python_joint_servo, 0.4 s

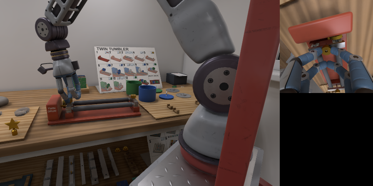R joints -14 30 103 -7 56 63, 792 99 82, -13 -14 -98, 71 -70 0, 17, tips 18 -16 146, 18 17 146, -18 6 142, -18 -5 142. Torso joints 382. Base. Camera 205 420 290, 60 -75 -28, -78 -63 3
arm.servo_j([-0.247, 0.532, 1.796, -0.124, 0.984, 1.103])
arm.gripper.move(0.017)
arm.move_thumb(0.018, -0.016, 0.146)
arm.move_index(0.018, 0.017, 0.146)
arm.move_middle(-0.018, 0.006, 0.142)
arm.move_ring(-0.018, -0.005, 0.142)
torso.move(0.382)
base.move(0.000, 0.000, 0.000)

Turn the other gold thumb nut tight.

arm.servo_j([-0.197, 0.539, 1.782, 0.064, 1.010, 1.825])
arm.gripper.move(0.002)
arm.move_thumb(0.019, -0.002, 0.140)
arm.move_index(0.018, -0.006, 0.136)
arm.move_middle(-0.018, -0.003, 0.138)
arm.move_ring(-0.018, 0.005, 0.137)
